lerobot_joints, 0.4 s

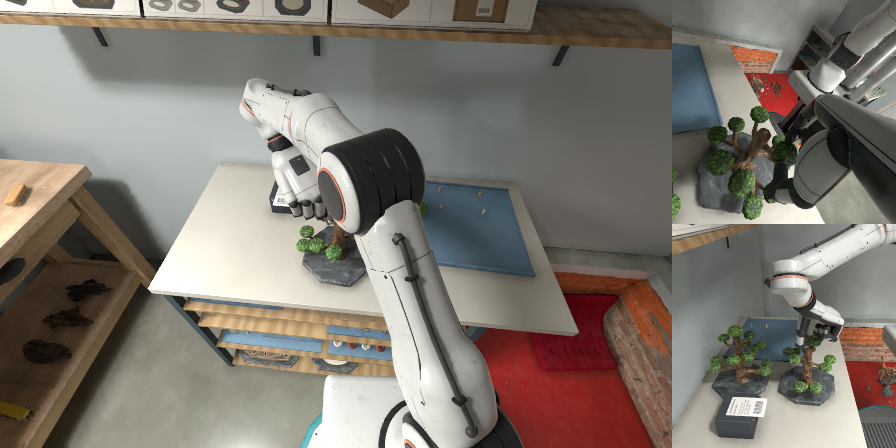R joints -30 39 69 -62 139 124, 546 216 215, 6 -10 -99, -82 -57 0, 22, tips 24 37 154, 24 96 156, 9 64 89, -15 61 79, -31 59 72. Torso joints 573. Base. Camera 20 160 786, 65 2 -76, 3 -100 0
{"j1.pos": -30.4, "j2.pos": 39.2, "j3.pos": 68.9, "j4.pos": -61.8, "j5.pos": 139.3, "j6.pos": 124.5, "grip.pos": 16, "thumb_x.pos": 23.7, "thumb_y.pos": 37.0, "thumb_z.pos": 154.0, "index_x.pos": 23.9, "index_y.pos": 96.4, "index_z.pos": 155.6, "middle_x.pos": 9.2, "middle_y.pos": 64.2, "middle_z.pos": 89.1, "ring_x.pos": -14.6, "ring_y.pos": 61.1, "ring_z.pos": 79.3, "little_x.pos": -31.2, "little_y.pos": 59.3, "little_z.pos": 72.3, "t1.pos": 572.9, "forward.pos": 0.0, "left.pos": 0.0, "turn_left.pos": 0.0}

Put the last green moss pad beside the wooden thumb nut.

{"j1.pos": -30.6, "j2.pos": 39.3, "j3.pos": 69.8, "j4.pos": -60.1, "j5.pos": 137.0, "j6.pos": 126.3, "grip.pos": 5, "thumb_x.pos": 24.7, "thumb_y.pos": 43.4, "thumb_z.pos": 152.1, "index_x.pos": 24.8, "index_y.pos": 90.1, "index_z.pos": 153.7, "middle_x.pos": 9.2, "middle_y.pos": 63.4, "middle_z.pos": 89.7, "ring_x.pos": -14.9, "ring_y.pos": 61.6, "ring_z.pos": 78.6, "little_x.pos": -30.6, "little_y.pos": 59.2, "little_z.pos": 72.4, "t1.pos": 572.9, "forward.pos": 0.0, "left.pos": 0.0, "turn_left.pos": 0.0}
